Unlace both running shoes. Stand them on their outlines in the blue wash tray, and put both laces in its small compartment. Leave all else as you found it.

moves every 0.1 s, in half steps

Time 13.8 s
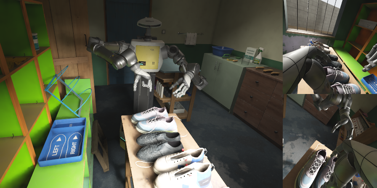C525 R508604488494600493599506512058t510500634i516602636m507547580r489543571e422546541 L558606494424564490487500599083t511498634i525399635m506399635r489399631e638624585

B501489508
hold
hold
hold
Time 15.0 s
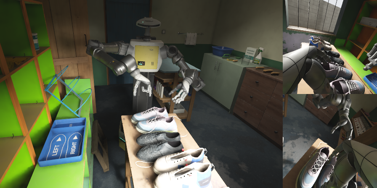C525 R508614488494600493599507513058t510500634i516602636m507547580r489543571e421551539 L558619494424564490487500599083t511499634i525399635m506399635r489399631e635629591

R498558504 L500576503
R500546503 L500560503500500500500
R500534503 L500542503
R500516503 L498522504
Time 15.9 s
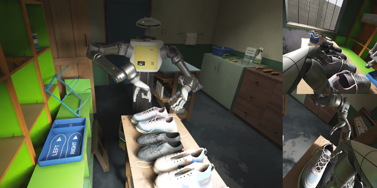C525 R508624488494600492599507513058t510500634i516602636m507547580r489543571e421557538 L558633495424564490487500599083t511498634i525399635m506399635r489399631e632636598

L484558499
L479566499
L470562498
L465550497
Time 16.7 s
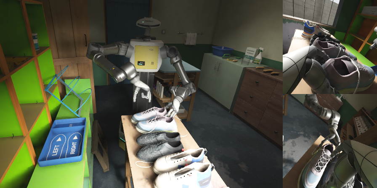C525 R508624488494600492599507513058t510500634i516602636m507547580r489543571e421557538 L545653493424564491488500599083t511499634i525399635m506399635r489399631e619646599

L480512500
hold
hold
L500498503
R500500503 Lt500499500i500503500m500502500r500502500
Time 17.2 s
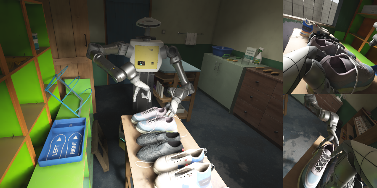C525 R508624488494600492599507513058t510500634i516602636m507547580r489543571e421557538 L543655492424564491488500599083t511499634i525399635m506399635r489399631e617647599

R501510502 Lt501496500i500506500m500505500r500505500
R504520502498502501500 Li500506500m500505500r500505500
R505526504 Lt501496500i500506500m500505500r500505500
R505526504 Lt501496500i500506500m500505500r500505500
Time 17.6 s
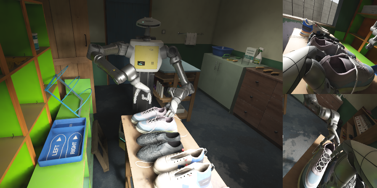C525 R509627488494599492599507512058t510500634i516602636m507547580r489543571e422559538 L543655492424564491488500599074t511495634i525406635m506404635r489404631e617647599

R504526505 Lt500501500i500506500m500505500r500505500
R502526503500502500500 Lt500501500i500505500m500505500r500505500
R502524503 Li500500501m500505500r500499500
R505522504 L500498503499502498500i500499500m500505500r500498500
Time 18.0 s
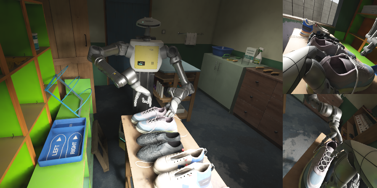C525 R510633488494600492599507511058t510500634i516602636m507547580r489543571e423562537 L543655492424564491488500599071t511497634i525410635m506409635r489408631e617647599

R504512505 Lt500492501i500505500m500502500r500501500
L500498503500500500500t501474499i499515499m500506499r500503500
R500498503 Lt503458494i499523497m500511498r500506500
L498498501t504453491i498525496m500514497r500507500
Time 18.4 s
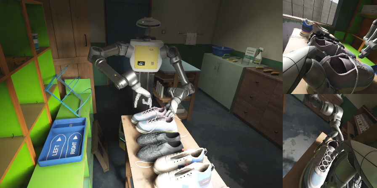C525 R510635489494599492599507511058t510500634i516602636m507547580r489543571e423563537 L543655493424564491488500599067t511494634i525411636m506410635r489408631e617647599

Lt504454490i498526495m500515497
L500498500t503454490i498527495
Lt503454490
Lt503454490
Lt503454490
L501498502t503454490
Lt503454490
Lt503454490
Lt503454490
Lt503454490
L501500502t503454490
L501506502t503454490
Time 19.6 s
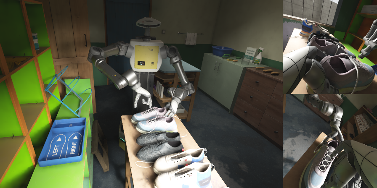C525 R510635489494600492599507511058t510500634i516602636m507547580r489543571e423563537 L543655492424564491488500599066t511493634i525411636m507410635r489408631e617647599

L501512502t503454490
L501518502t503454490
L500522500t503454491
L500528500t503454491
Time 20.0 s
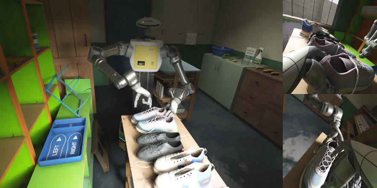C525 R510635489494599492599507511058t510500634i516602636m507547580r489543571e423563537 L543656492424564491488501599066t511493634i526411636m507410635r489408631e617647599

L501530502t504454490m499514497
Lt504454490
Lt504454490i497526495
Lt504454490
Lt504454490
R500506497 L501530502t504454490
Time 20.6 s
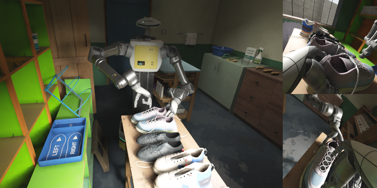C525 R510635489494599492599507511058t510500634i516602636m507547580r489543571e424564537 L543656492423564491488501599066t511493634i526412635m507411635r490409631e617647599

R502518496 L501534502t504454490
R502530496 Lt504454490
R500532497 Lt504454491
R500532497 Lt504454491
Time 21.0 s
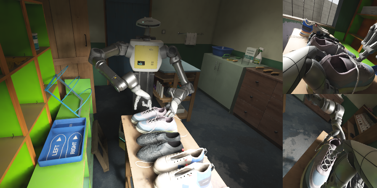C525 R510640489494599492599507511058t510500634i516602636m507547580r489543571e424567537 L543656492423564490488501599066t511494634i526412635m507411635r490409631e617647599

R502528499 Lt504454491
R500528500 Lt504454491
R500524500500500503500 Lt504454491
R502514499497500510500 Lt504454491
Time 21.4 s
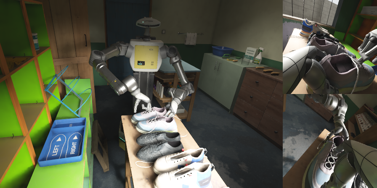C525 R510646489493599492599508511059t510500634i516602636m507547580r489543571e425570537 L543656492423564490488501599066t511494634i526412635m507411635r490409631e617647599

R504502499498500520500i500499500 Lt504454491
R506490501498502530500 Lt504454491
R508480501495502536500 Lt504454491
R508476501495502539500 Lt504454491
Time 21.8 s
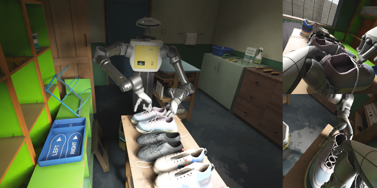C525 R510644489475596490596526510058t510500634i516602636m507547580r489543571e434561534 L543656492423564490488501599066t511494634i526412635m507411635r490409631e617647599

R508476501495502539500 Lt504454491
R507478499497504538500 Lt504454491
R506478501497504538500 Lt504454491
R506480501495502536500 Lt504454491
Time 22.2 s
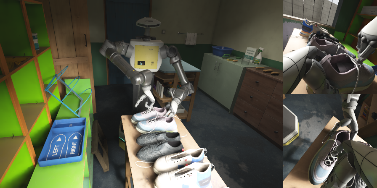C525 R510639489450586488586551507058t510500634i516601636m507547580r489543571e449550532 L543656492423564490488501599066t511494634i526412635m507411635r490409631e617647599

R507482499496502534500 Lt504454491
R506486501497502528500 Lt504454491
R506490501498502520500 Lt504454491
R502494499497500512500i500499500 Lt504454491
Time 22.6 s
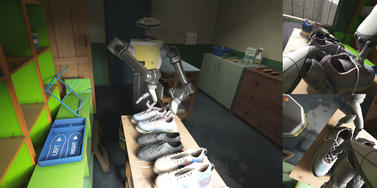C525 R510636489434574487574567504059t510500634i516603635m507547580r489543571e461546533 L543656492423563490488501599066t511494634i526412635m507411635r490409631e617647599

Lt504454491
Lt504454491
Lt504454491
Ri500497501 Lt504454491
R500500500501500502500 Lt504454491
